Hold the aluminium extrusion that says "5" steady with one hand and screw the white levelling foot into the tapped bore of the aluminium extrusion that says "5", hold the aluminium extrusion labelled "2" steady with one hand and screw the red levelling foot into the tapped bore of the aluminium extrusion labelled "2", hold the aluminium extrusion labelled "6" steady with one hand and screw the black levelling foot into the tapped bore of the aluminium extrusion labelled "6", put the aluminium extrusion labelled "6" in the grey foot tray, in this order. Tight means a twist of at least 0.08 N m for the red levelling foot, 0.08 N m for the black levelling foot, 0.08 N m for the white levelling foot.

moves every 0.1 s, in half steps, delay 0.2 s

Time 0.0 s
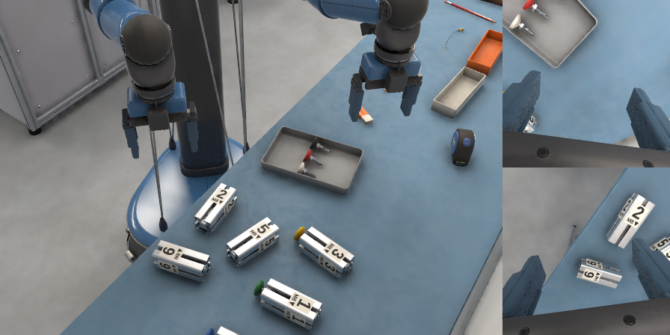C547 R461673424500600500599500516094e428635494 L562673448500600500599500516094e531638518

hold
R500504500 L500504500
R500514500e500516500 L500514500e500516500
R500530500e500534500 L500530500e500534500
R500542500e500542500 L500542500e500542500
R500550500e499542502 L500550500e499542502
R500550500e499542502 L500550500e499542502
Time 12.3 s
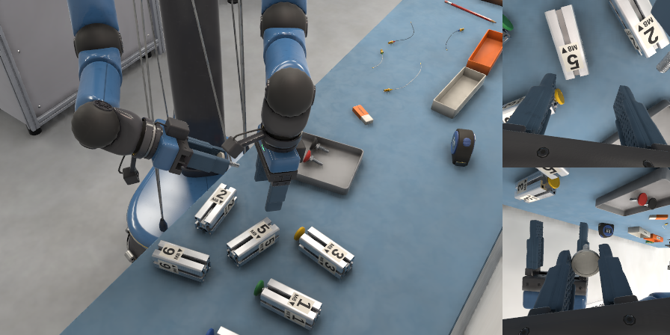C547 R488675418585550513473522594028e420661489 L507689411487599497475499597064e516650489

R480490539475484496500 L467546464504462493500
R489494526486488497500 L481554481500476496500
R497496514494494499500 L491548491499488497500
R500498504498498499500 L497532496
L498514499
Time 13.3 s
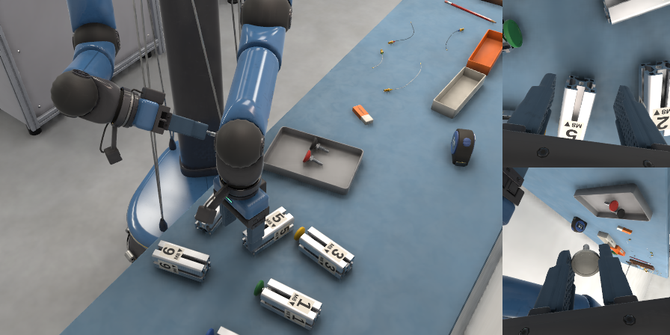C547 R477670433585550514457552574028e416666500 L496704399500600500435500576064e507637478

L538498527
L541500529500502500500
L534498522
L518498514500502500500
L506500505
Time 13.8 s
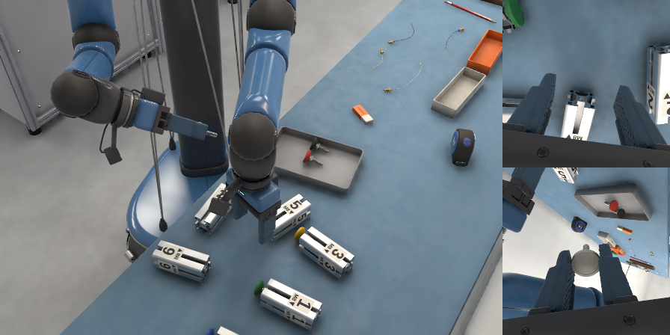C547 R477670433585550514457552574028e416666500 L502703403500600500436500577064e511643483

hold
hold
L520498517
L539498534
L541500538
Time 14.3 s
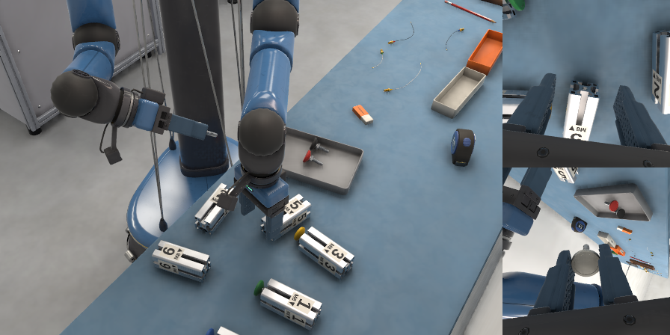C547 R477670433585550514457552574028e416666500 L504703405500600500437500578064e512645485

L534500529
L518502516
hold
hold
hold
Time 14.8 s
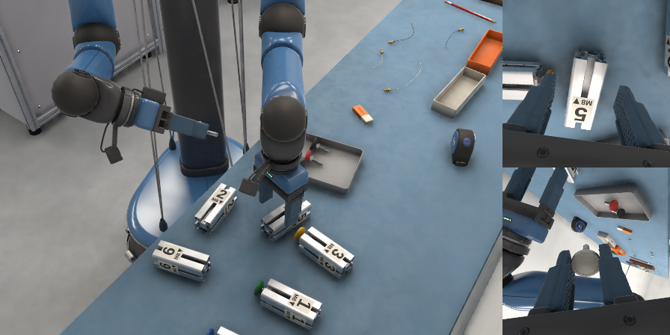C547 R477670433585550514457552574028e416666500 L513703412500600500437500578064e516652492

L499498502500500500488
hold
hold
L500500500
hold
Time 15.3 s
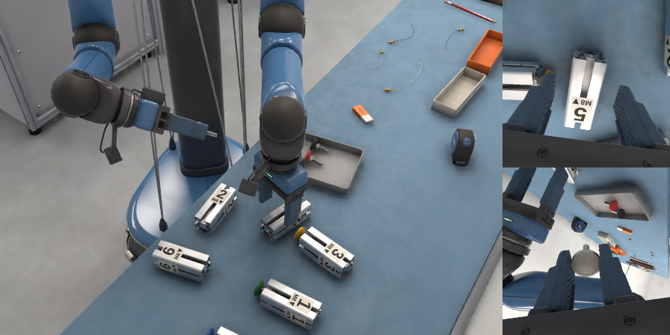C547 R477670433585550514457552574028e416666500 L513703412500600500437500578064e516652492

hold
L500500500
L502508501
L502520501
L499530502
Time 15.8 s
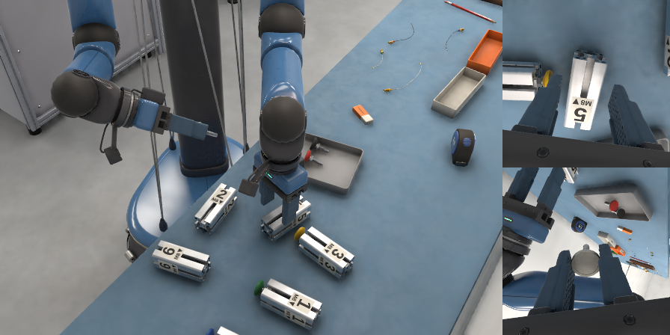C547 R477670433585550514457552574028e416666500 L513703412500600500437500578052e516652492

L499536502
L500534500
L500528500
L500520500
L499514502
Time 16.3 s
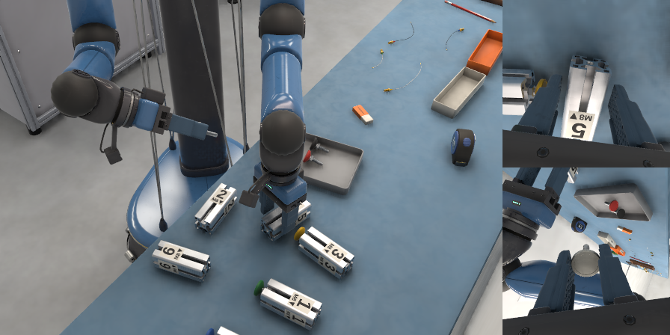C547 R477670433585550514457552574028e416666500 L513712413500600500437500578052e516652492

L501508503
hold
hold
hold
L500498500500500500460
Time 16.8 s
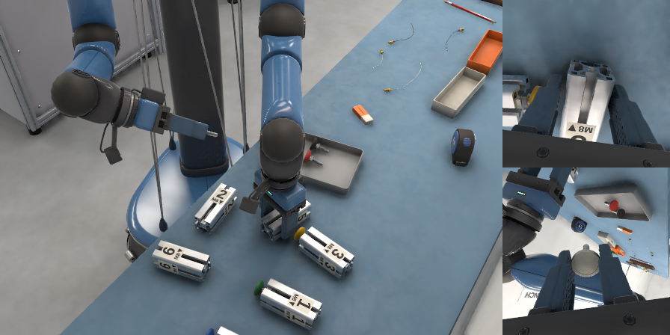C547 R477670433585550514457552574028e416666500 L513715413500600500437500578052e516653493

L500498500500500500460
L500500500500500500460
L500500500
hold
L500498500500500500460
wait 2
L500484500
L500460500
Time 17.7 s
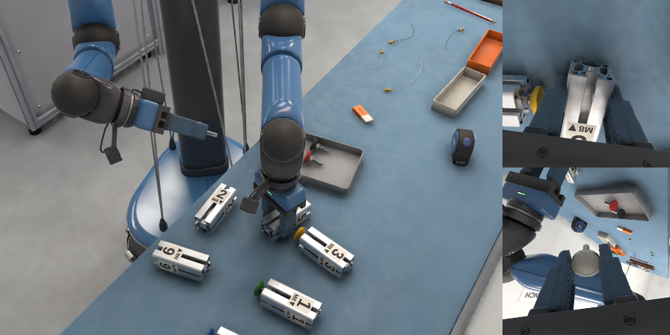C547 R477670433585550514457552574028e416666500 L513715413500600500437500578040e516653493

L500430500
L499400502
L496398500495510504500
L489422499489528517500
L485454499486540527500
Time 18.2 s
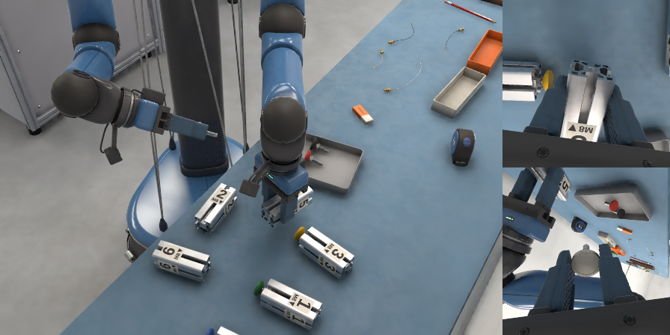C547 R477670433585550514457552574028e416666500 L513701413500600500437500578040e516652492

L483476498483546532500
R501498485 L485486499484544535500
R501496460 L484490501489538535500
R508496429 L486492501492528532500
R522504403 L491494500495518527500
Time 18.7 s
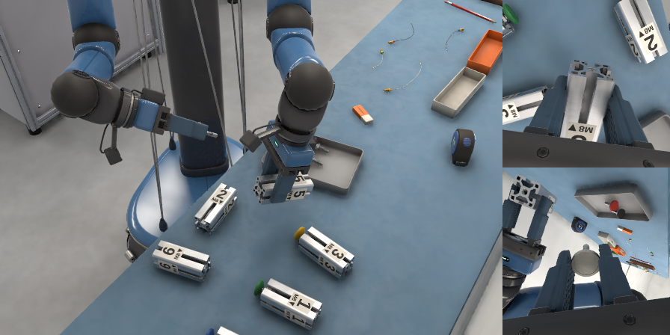C547 R477670432585550514457552574028e416666499 L509688412474596491468500595040e521654494

R541514409 L496498500496510520500
R558526440 L496498498498504512500
R560530473 L499498502
R548524494497504501500 L500496504499500502500
R529516501
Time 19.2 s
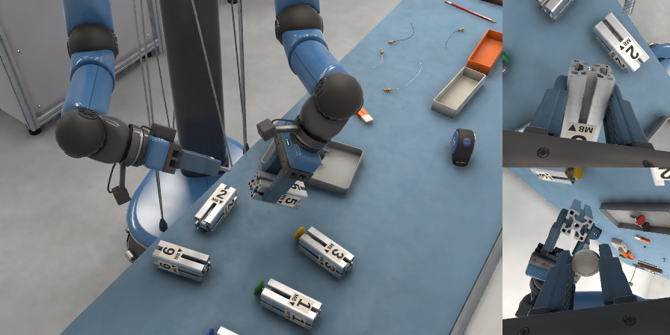C547 R486673411585550515457552574028e421656480 L507688412451587492484500599040e525654494

R512506504
R502500501 L498498499
hold
hold
hold
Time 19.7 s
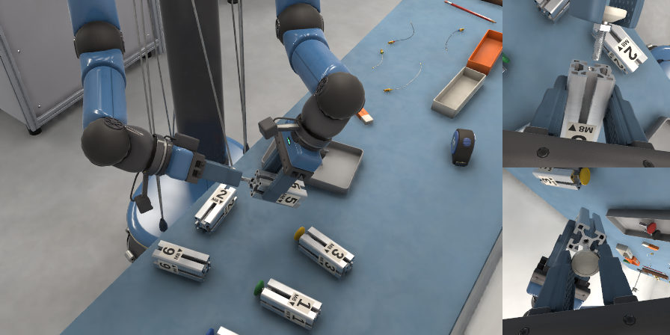C547 R493677410586550513458553574028e424655480 L507687412451587492484500599040e525654495

hold
L501496503
hold
hold
hold
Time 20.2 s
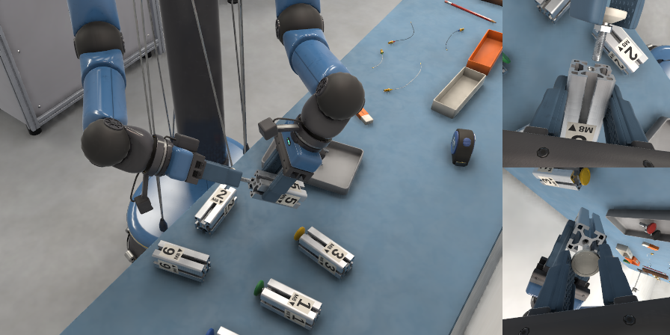C547 R493677410586550513458553574028e424655480 L507687412451587492484500599040e525654494

R503502499
R507504499
R506504501
R506502501
R505502503
R505502503
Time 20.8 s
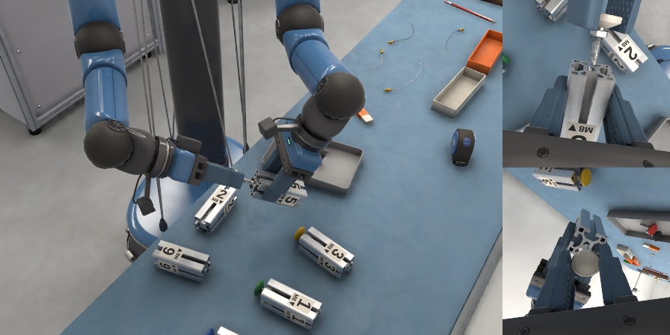C547 R494678410586550513458553574028e424655480 L507687412451587492484500599040e525654494

R504502502
R504500502506504501500
R502500501539522507500
R502500501573542511500
R502500501587552514500
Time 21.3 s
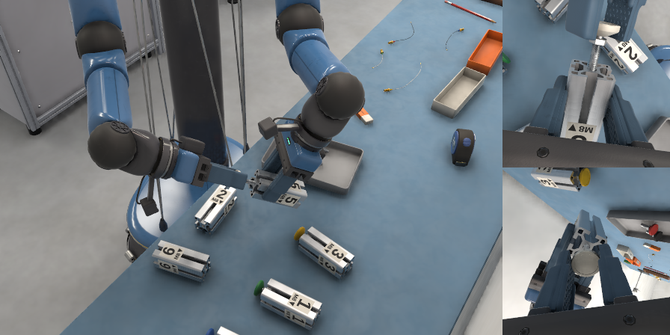C547 R495679410585550513458551575028e425654480 L507687412451587492484500599040e525654494

R500500500591554516500
R500500500592554514500
R502500501592554514500
R502500501591554516500
R502498501591554516500
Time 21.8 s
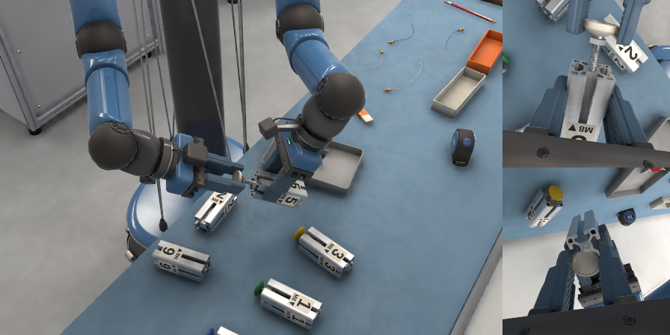C547 R495679410585550514494483598028e425654479 L507687412451587492484500599040e525654494

R502500501591554516500
R502500501591554516500
R502500501591554516500
R500500500591554516500
R500500500591554516500
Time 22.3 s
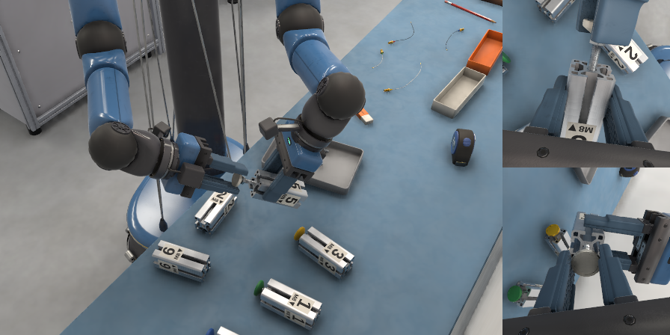C547 R495679410585550514544416531028e425654479 L507687412451587492484500599040e525654494

R502500501591554516500
R502500501591554516500
R502500501591554516500
R502500501591554516500
R502500501591554516500
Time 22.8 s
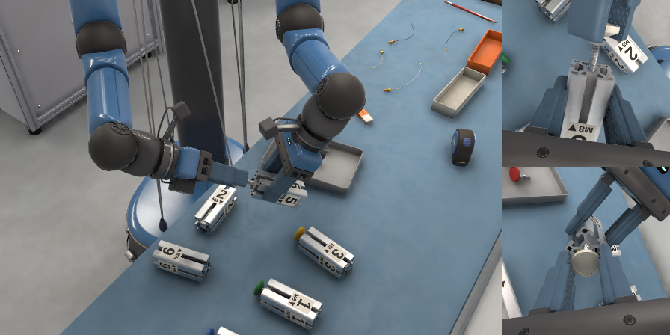C547 R495679410585550515547439436028e425654479 L507687412451587492483500599040e525654494

R502500501591554516500
R501500503591554516500
R501500503591554516500
R500500500591554516500
R500500500591552516500
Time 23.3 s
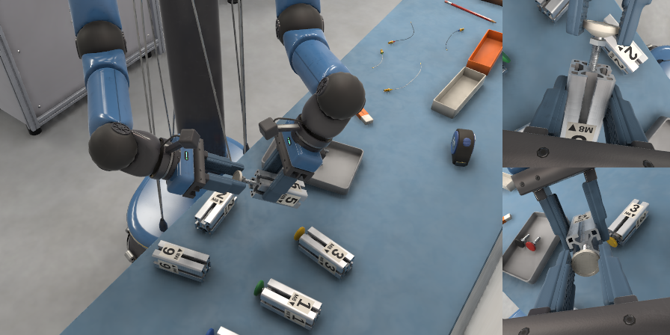C547 R496679410585550514509513401028e425654479 L507687412451587492483500599040e525654494

R502500501583550514500
R502500501552532509500
R502500501519510503500
hold
hold
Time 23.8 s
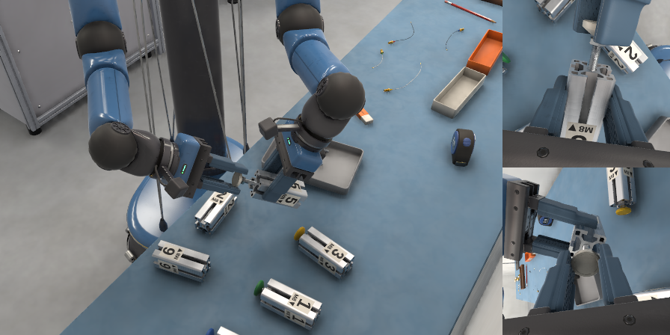C547 R496679410586550514463578450028e425654479 L507687412451587492484500599040e525654494

R499500502500500500515
R499500502500500500507
hold
R502500501
R502498501492496498500
R500498500456474493500
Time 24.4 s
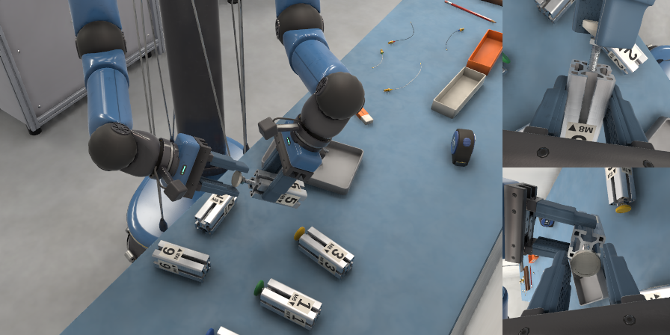C547 R496679410586550514462579451035e425654479 L507687412451587492484500599040e525654494

R499498502419452487500
R499498502403444483500
R499500502401442482500
R500500500400442484500
R500498500400442484500
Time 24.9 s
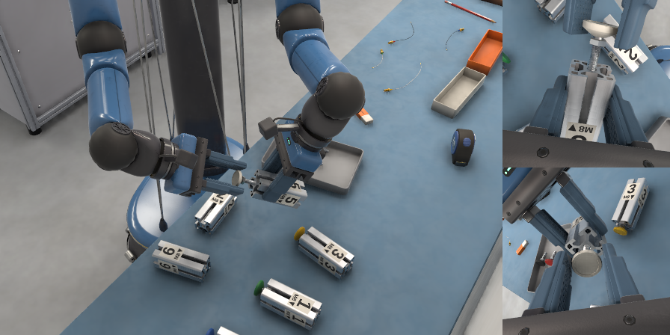C547 R496679410586550514495536407035e425654479 L507687412451587492484500599040e525654494

R500498500401442482500
R499498502399442481500
R499498502398442483500
R499500502400442484500
R500500500400442484500
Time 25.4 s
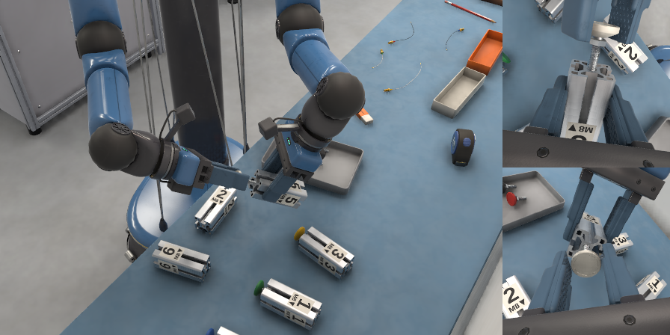C547 R496679410586550514544444429035e425654479 L507687412451587492484500599040e525654494

R500498500400442484500
R500498500400442484500
R499498502400440484500
R499500502400442484500
R500500500401442482500
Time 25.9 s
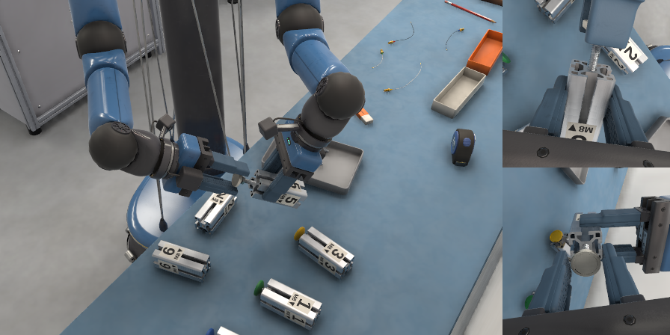C547 R496679410585550514544416532035e425654479 L507687412451587492484500599040e525654494

R500498500401442482500
R498498499400442484500
R499500502400442484500
R499498502400442484500
R499498502400442484500
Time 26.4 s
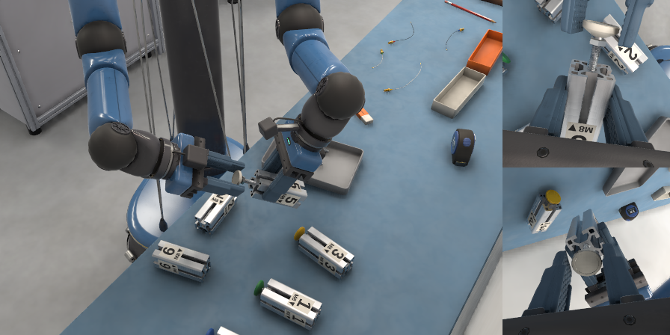C547 R495679410585550514494482598035e425654479 L507687412451587492484500599040e525654494

R499498502400442484500
R500500500401442482500
R500500500399440481500
R500498500398442483500
R499498502406446485500
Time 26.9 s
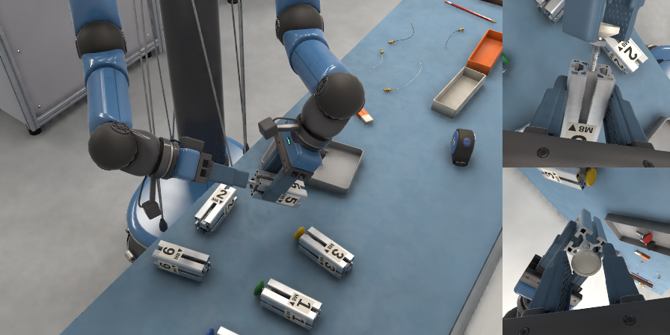C547 R495679410585550514451568554035e425654479 L507687412451587492484500599040e525654494

R499500502442466490500
hold
hold
R500498500500500500500
hold
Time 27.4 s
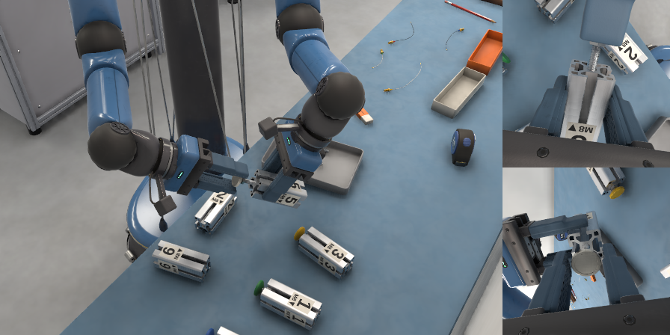C547 R495679410586550514451587494035e425654479 L507687412451587492484500599040e525654494

R501498503500500500491
R501500503
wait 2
R500498500506504501500
R500498500542526506500
R500498500581548513500
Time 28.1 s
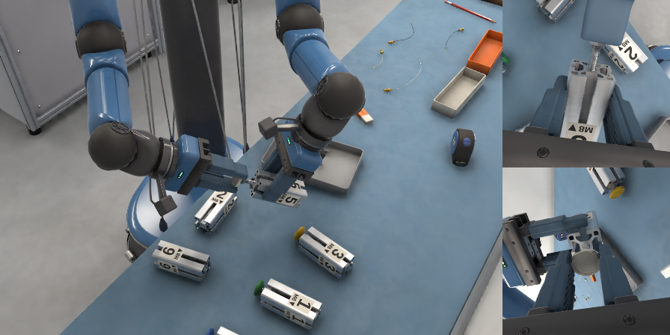C547 R495679410586550514451587494029e425654479 L507687412451587492484500599040e525654494

R500498500597556517500
R500498500600558516500
R500498500600558516500
R500498500600558516500
R500498500599558518500
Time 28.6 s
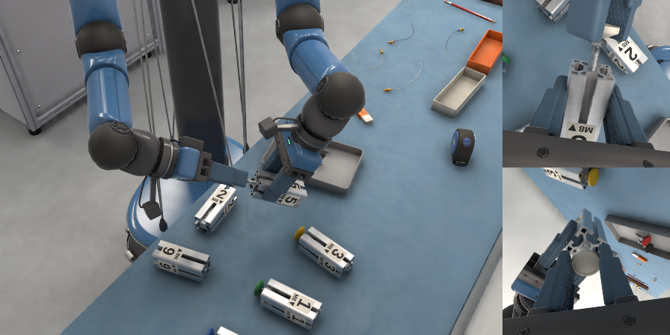C547 R495679410586550514455558568029e425654479 L507687412451587492483500599040e525654494

R499500502600560516500
R499500502600560516500
R500498500600558516500
R500498500600558516500
R500498500600558516500
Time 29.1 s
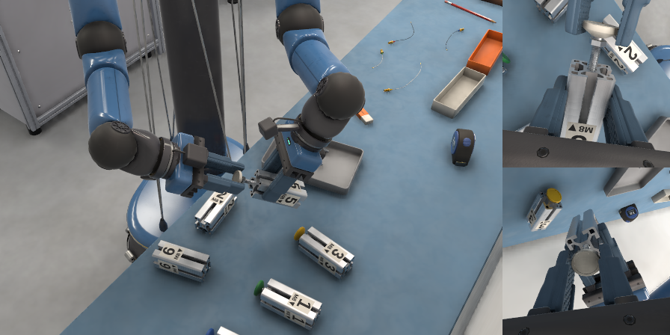C547 R495679410586550514499476597029e425654480 L507687412451587492484500599040e525654494

R500498500600558516500
R500498500600560516500
R499498502600560516500
R499498502600558516500
R500498500600558516500
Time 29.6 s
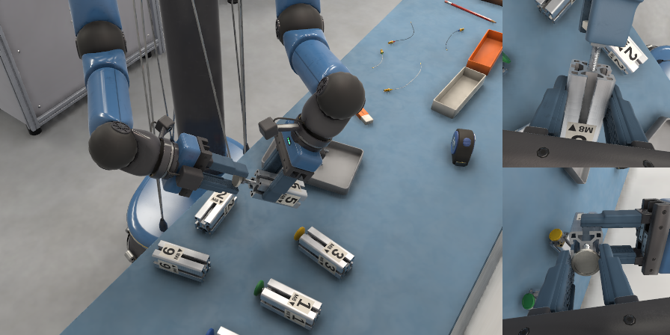C547 R495679410585550514549414514029e425654479 L507687412451587492483500599040e525654494

R500498500600558516500
R500498500600558516500
R499498502600560516500
R499498502600560516500
R502498501600560516500
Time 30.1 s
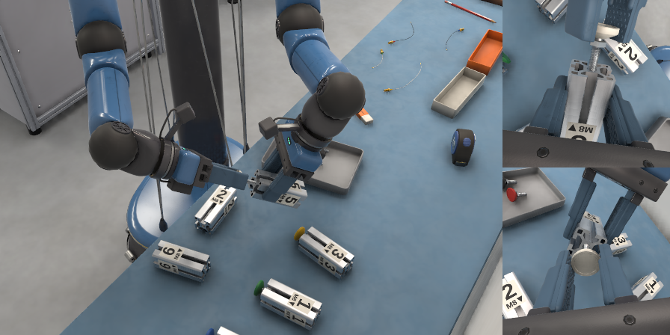C547 R496679410585551514539458418029e425654479 L507687412450586492483500599040e525654494

R500498500600558516500
R500498500600558516500
R500498500600560516500
R500498500594556515500
R499498502556534509500
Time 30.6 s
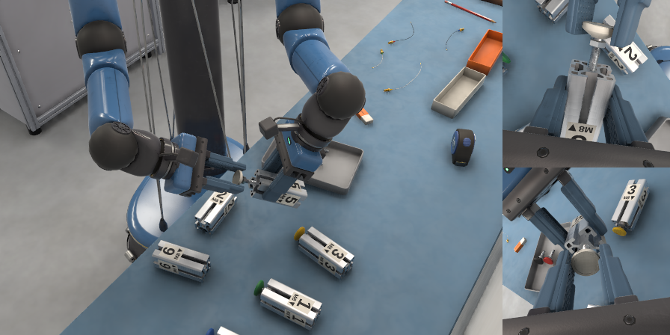C547 R496679410585550515485550415029e425654479 L507687412450586492483500599040e525654494

R499498502519512503500
hold
hold
R500498500500500500506
hold
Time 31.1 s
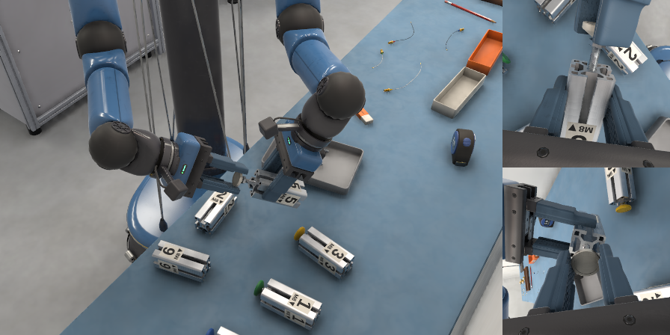C547 R496679410585550514461579452029e425654479 L507687412450586492484500599040e525654494

hold
hold
hold
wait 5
R499500502492496498500
R499500502456474493500
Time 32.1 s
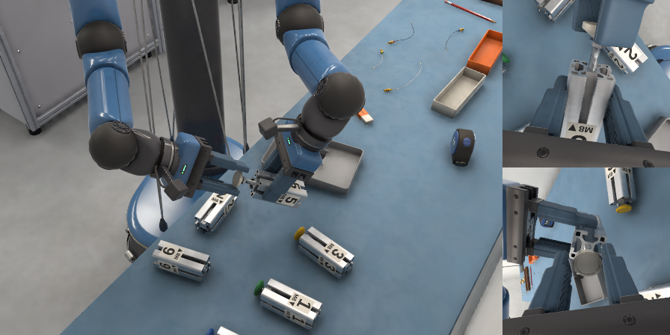C547 R496678410585550514462579452035e425654479 L507687412451587492484500599040e525654495

R500500500421452488500
R502500501405444484500
R501500503401442482500
R499498502400440484500
R500498500400440484500
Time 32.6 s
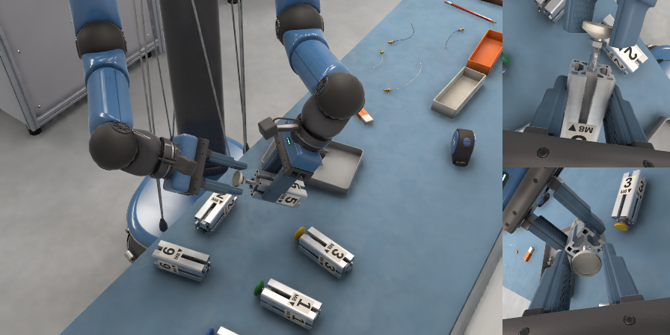C547 R496679410585550514488545412035e425654479 L507687412451587492484500599040e525654494

R500500500400440484500
R499500502400442484500
R499498502401442482500
R499500502401440482500
R500498500400440484500
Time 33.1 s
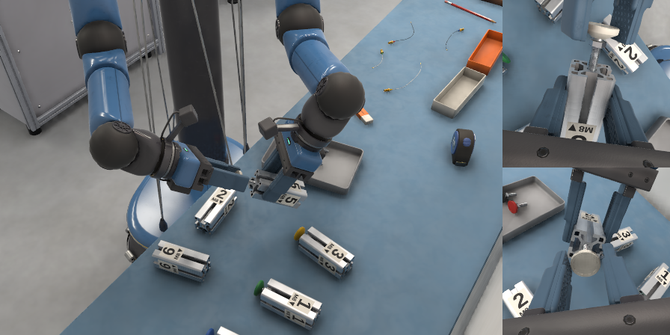C547 R496679410585551514541454421035e425654479 L507687412451587492484500599040e525654494

R500498500398442483500
R500500500400442484500
R499500502400440484500
R500498500400440484500
R500498500400442484500
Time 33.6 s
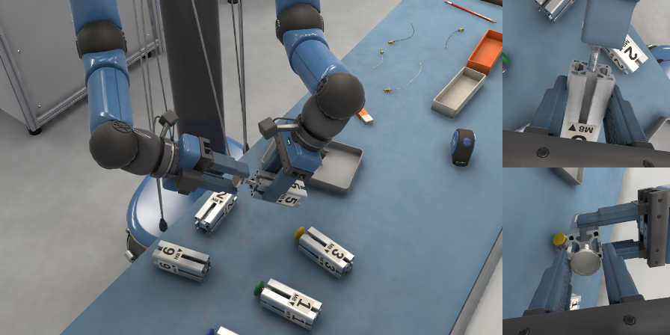C547 R496679410585551514548415520035e425654479 L507687412451587492484500599040e525654494

R500498500400442484500
R499500502400442484500
R499500502400440484500
R500498500400440484500
R500498500401442482500
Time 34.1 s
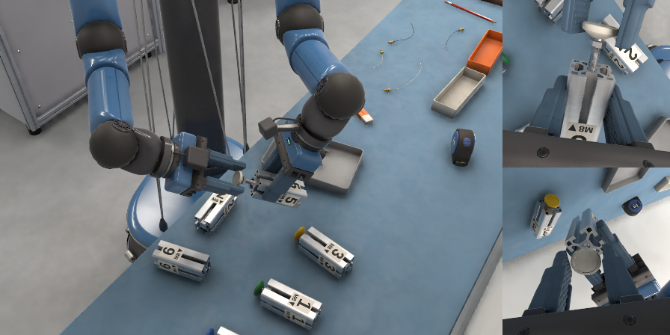C547 R496679410585551513501473596035e425654480 L507687412451587492484500599040e525654494

R500500500401442482500
R499500502400442484500
R499498502398442483500
R501498503400440484500
R500498500406444485500
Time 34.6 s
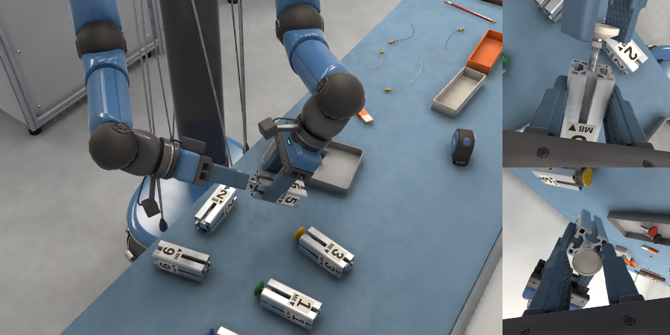C547 R496679410586550513454562563035e425654479 L507687412451587492484500599040e525654494

R500500500442466490500
hold
hold
R499498502500500500500
R499498502500500500492
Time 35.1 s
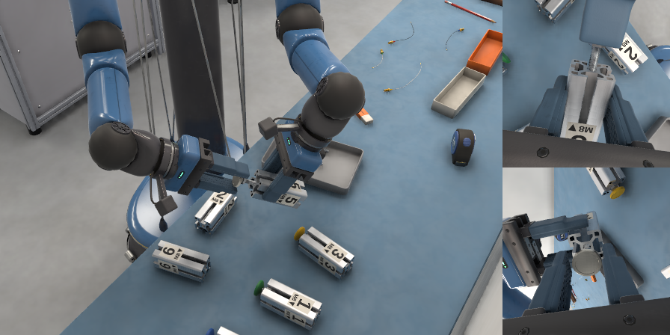C547 R496679410585550514450587494035e425654479 L507687412451587492484500599040e525654494

hold
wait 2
R502498501
hold
R502498501506504501500
R502498501542524506500
